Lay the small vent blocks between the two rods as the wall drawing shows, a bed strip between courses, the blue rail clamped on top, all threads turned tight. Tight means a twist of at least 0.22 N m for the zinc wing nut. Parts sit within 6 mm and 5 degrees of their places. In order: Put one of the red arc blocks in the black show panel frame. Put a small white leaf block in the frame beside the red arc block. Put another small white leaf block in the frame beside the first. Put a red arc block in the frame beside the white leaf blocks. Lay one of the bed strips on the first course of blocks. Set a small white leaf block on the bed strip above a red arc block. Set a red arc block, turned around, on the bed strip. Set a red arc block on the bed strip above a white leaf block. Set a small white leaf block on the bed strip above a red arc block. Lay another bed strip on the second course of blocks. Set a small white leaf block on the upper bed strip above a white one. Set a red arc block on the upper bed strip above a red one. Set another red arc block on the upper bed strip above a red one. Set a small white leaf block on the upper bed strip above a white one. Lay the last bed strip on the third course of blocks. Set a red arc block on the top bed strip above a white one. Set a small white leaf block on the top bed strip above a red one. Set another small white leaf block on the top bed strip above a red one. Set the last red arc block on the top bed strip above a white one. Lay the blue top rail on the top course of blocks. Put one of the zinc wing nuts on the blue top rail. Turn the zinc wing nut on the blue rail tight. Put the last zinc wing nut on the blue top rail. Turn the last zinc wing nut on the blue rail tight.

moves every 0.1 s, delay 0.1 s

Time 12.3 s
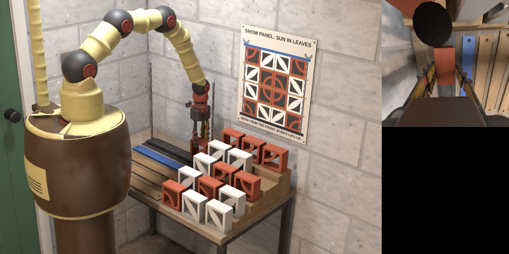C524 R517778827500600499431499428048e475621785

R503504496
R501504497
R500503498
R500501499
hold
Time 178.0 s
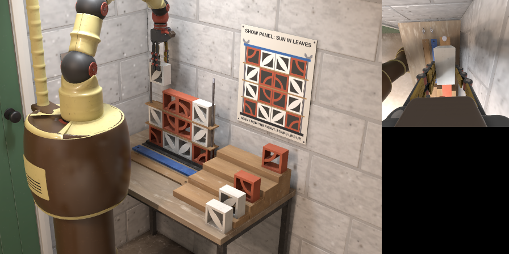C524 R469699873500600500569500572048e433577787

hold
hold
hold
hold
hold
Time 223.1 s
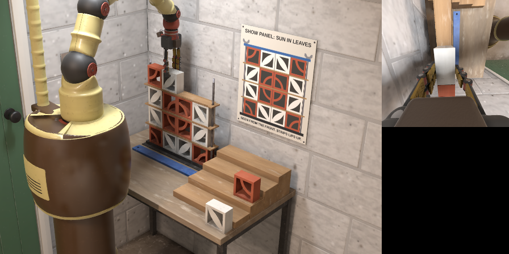C524 R482702861500600500431500428050e439576782

hold
hold
hold
hold
R499497498
R499491498
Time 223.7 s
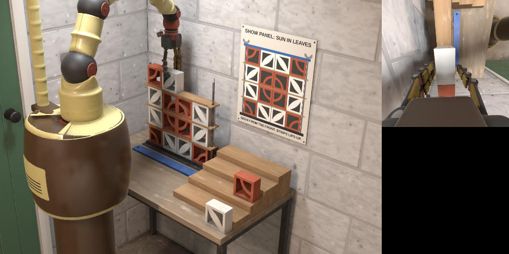C524 R482702861500600499431499428066e439576782

R500484498
R501476496
R502472492500500499503
R505474482
R509481470
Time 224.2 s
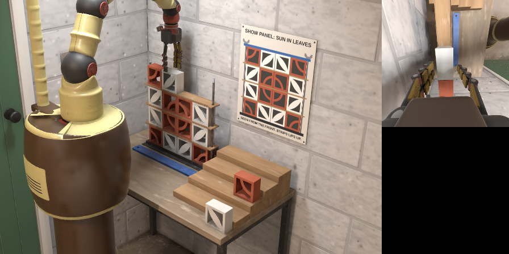C524 R483692859501600500431500428066e437570776

R514491457
R517499449
R517507446499500501500
R517512448
R516516450
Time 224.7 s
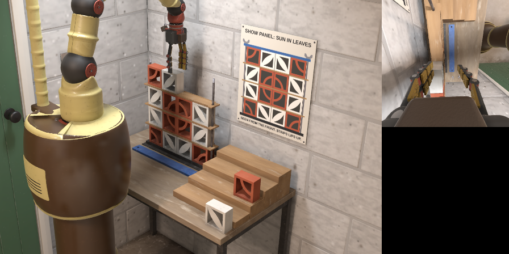C524 R490691835500600500431500428069e439563763

R515519450
R515520450
R515521449
R515521450500499499500
R514522450
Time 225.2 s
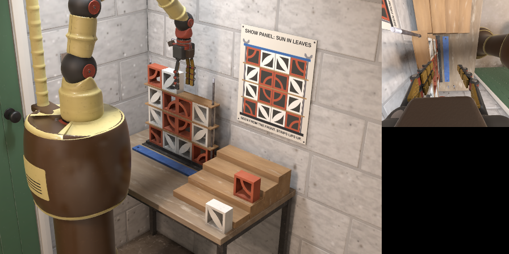C524 R498702809499600500431499428069e443562753

R514522451
R514523451499500500500
R515523451
R515523452
R514523452
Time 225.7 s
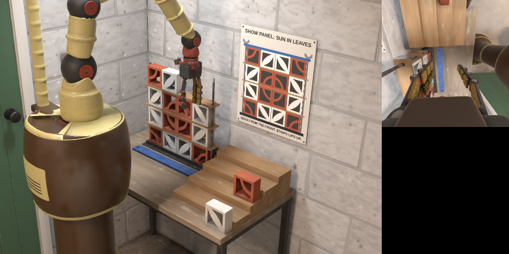C524 R506715784499600500432500427069e451565745

R514524451
R514524451
R514524452
R515523452
R514524452
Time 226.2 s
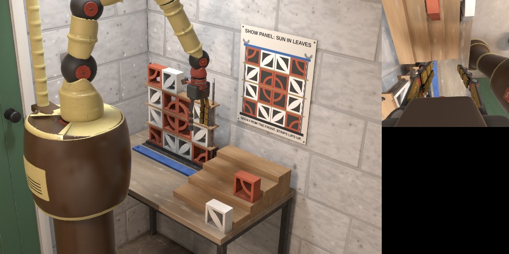C524 R513728759499600500431500427069e462571736

R514524452499499499500
R514524453
R514525453
R514525453
R514525454
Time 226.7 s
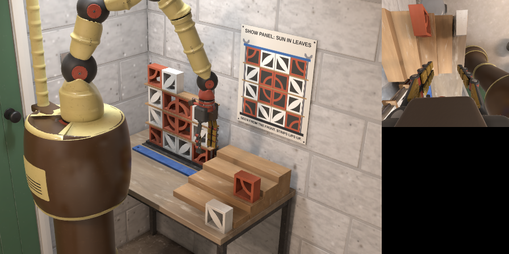C524 R521742734499600500432500427069e474581724

R514526455
R513528455
R513529457
R511531460499499499500
R510532465
